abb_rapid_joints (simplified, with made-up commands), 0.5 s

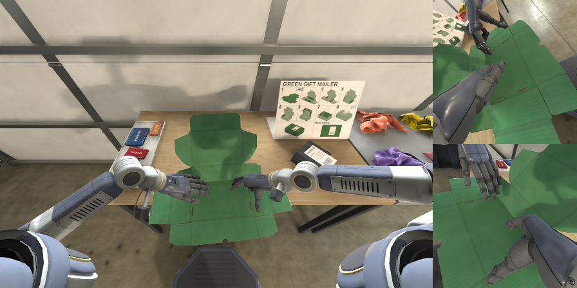R joints 61 93 -127 118 96 -18 4, 331 -109 835, -29 24 -93, 71 70 -4, 96, tips 15 -12 123, 24 106 124, 6 106 125, -10 41 66, -22 39 60. L joints 75 57 -102 122 71 -69 -29, 324 132 841, -2 7 -100, -25 97 7, 30, tips 56 -104 75, 27 -144 96, 5 -154 102, -18 -145 97, -40 -123 85. Torso joints 542. Base. Head 0 49. Camera 111 1 1401, 66 0 -75, 0 -100 0
T_ROB_R: MoveAbsJ [60.6,92.6,-127.2,117.6,96.5,-17.9,4.3], v10, fine, tool0;
T_ROB_R: g_MoveTo 96.0;
T_ROB_R: Set_thumb [15.2,-12.2,122.8];
T_ROB_R: Set_index [23.9,105.7,124.2];
T_ROB_R: Set_middle [6.3,106.0,125.4];
T_ROB_R: Set_ring [-10.3,40.5,66.3];
T_ROB_R: Set_little [-21.8,38.7,59.6];
T_ROB_L: MoveAbsJ [74.9,56.8,-101.7,121.9,71.4,-69.5,-29.2], v10, fine, tool0;
T_ROB_L: g_MoveTo 29.9;
T_ROB_L: Set_thumb [56.0,-103.7,74.7];
T_ROB_L: Set_index [26.7,-143.6,96.4];
T_ROB_L: Set_middle [4.6,-153.5,101.7];
T_ROB_L: Set_ring [-17.5,-144.6,97.1];
T_ROB_L: Set_little [-39.9,-122.8,85.1];
Set_torso [542.5];
Set_base [0.0,0.0,0.0];
Set_head [0.0,48.8];

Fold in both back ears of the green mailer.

T_ROB_R: MoveAbsJ [69.0,95.6,-117.5,114.6,107.9,-37.3,-28.0], v200, fine, tool0;
T_ROB_R: Set_thumb [15.4,-12.6,122.2];
T_ROB_R: Set_index [23.8,105.6,124.2];
T_ROB_R: Set_middle [6.0,105.9,125.4];
T_ROB_R: Set_ring [-10.3,40.6,66.3];
T_ROB_R: Set_little [-21.5,38.7,59.5];
T_ROB_L: MoveAbsJ [57.3,50.0,-104.5,115.4,55.6,-68.2,-15.3], v200, fine, tool0;
T_ROB_L: g_MoveTo 30.0;
T_ROB_L: Set_thumb [56.0,-103.8,74.6];
T_ROB_L: Set_index [27.3,-143.7,96.2];
T_ROB_L: Set_middle [4.6,-153.7,101.6];
T_ROB_L: Set_ring [-17.5,-144.7,97.0];
T_ROB_L: Set_little [-40.0,-123.4,85.0];
Set_torso [543.3];
Set_base [0.0,-0.1,0.0];
Set_head [0.1,48.8];
